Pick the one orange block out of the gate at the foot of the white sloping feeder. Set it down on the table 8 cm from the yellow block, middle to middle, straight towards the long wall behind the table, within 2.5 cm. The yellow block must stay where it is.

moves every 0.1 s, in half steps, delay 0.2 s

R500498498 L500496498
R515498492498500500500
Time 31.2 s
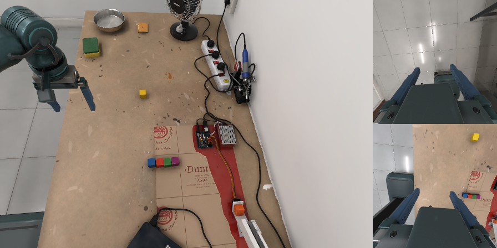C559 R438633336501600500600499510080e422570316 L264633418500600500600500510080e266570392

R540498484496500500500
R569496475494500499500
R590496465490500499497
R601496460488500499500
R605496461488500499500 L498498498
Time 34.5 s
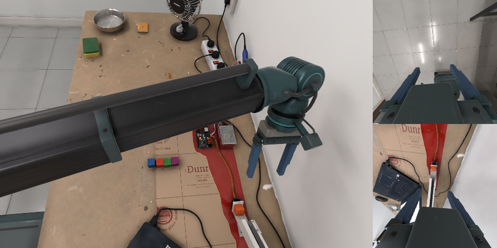C559 R562626291505589455599500511068e535570310 L264633418500600500600500510080e266570392

R498518498e502522500 L498520498e500522500
R498530498e500534500 L498532498e500534500
R498540498e500540498 L498540498e500540500
R498548498e500544496 L498550498e500544500
R498556498e501546492 L498558498e500546500
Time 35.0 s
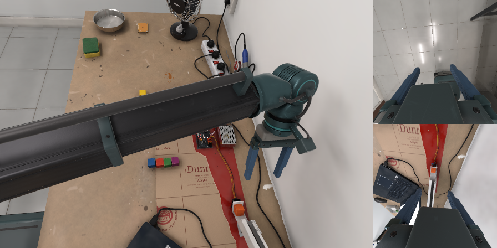C559 R562633291505589455599500511068e535577310 L264639418500600500600500510080e266577392

R498552498e501544494 L498554498e500544500
R498550498e500544498 L498556498e500544500
R498548498e500544500 L498554500e500544500
R498552498e500544498 L498556500e500544500
R498550498e500544498 L498556498e500544500
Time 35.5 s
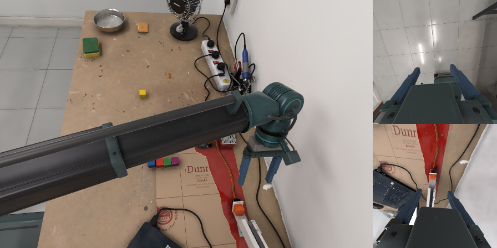C559 R562645291505590457599500511068e535587309 L264651418500600500600500510080e265587392

R498550498e500544500 L498554498e500544498
R498552498e500544500 L498556498e500544500
R498550498e500544500 L498556498e500544500
R498550498e502544500 L500556498e500544500
R498550500e502544500 L500556498e502544500
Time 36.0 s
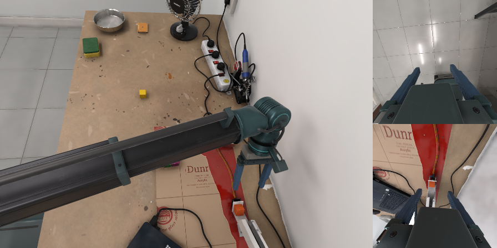C559 R562657291505590457599500511068e535599309 L264663418500600500600500510080e265599392

R498548500e502544500 L498554498e500544500
R498550498e502544500 L498556498e500544500
R498548498e502544500 L498554498e500544500
R498546498e502544502 L498550498e500544500
R498538498e501544506 L498542500e500544500
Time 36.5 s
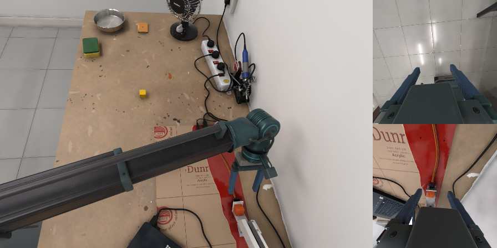C559 R562671291505590456599500511068e535614309 L264677418500600500600500510080e266614392

R498526498e501532506 L498530500e500532500
R500510500e502516504 L498514498e500516500
hold
hold
R498496498
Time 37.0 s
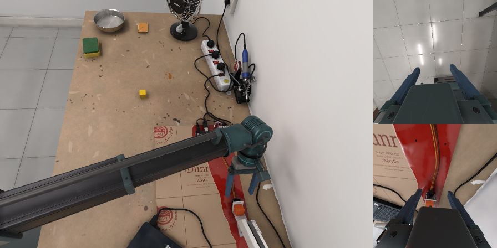C559 R562677291505589455599500511068e535621310 L264684418500600500600500510080e265621392

hold
R498496498
R495496489500500500495
R491496475
R488496461500502500485
R489494449
R494494447500500500492
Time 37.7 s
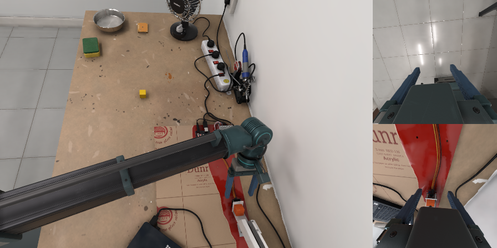C559 R561677288505589455599500511064e534621306 L264684418500600500600500510080e265621392

R499494456500500500500
R501496474
R501496488
hold
R498494498500500500460
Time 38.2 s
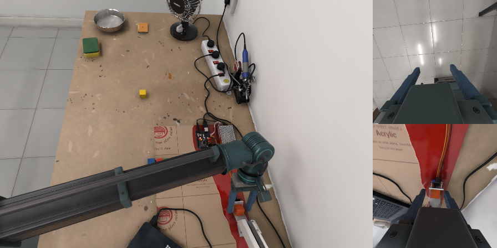C559 R560677278504589455600500510048e533621299 L264684418500600500600500510080e265621392

R498496498500500500460
R498496498500500500466
hold
hold
hold
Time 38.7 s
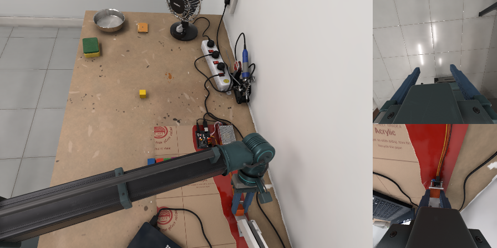C559 R560677278504589455600500510024e534621298 L264684418500600500600500510080e265621392

hold
R498494500 L500496498
R498486500e500490502 L500486498e500490500
R498470498e500474500 L498472500e500474500
R498454498e500462502 L498456500e500462500
R500448498e500456502 L498450498e500456500
R500452498e500456500 L498454498e500456498
R498466498e500470500 L498468498e500470500
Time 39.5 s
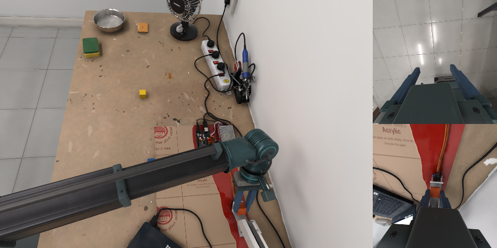C559 R560671278504589454600500510024e533616299 L264678418500600500600500510080e266616393

hold
hold
hold
hold
R486496521
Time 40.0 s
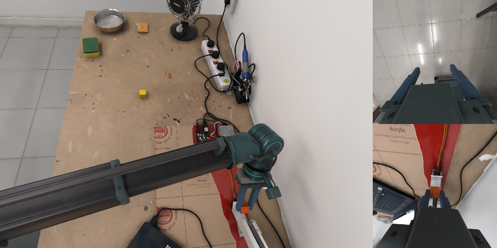C559 R561666278504589454600500510024e534610299 L264673418500600500600500510080e266610392

R471496547
R454494570
R447494583
R444496591
R444496591
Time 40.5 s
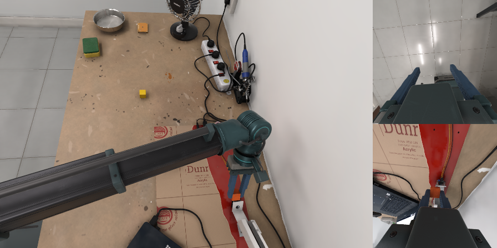C559 R554666289504589454600500510024e529610306 L264673418500600500600500510080e265610392

R444496591
R444496591 L498496498
R442498590
R444500591506500501500
R444510595514500501500
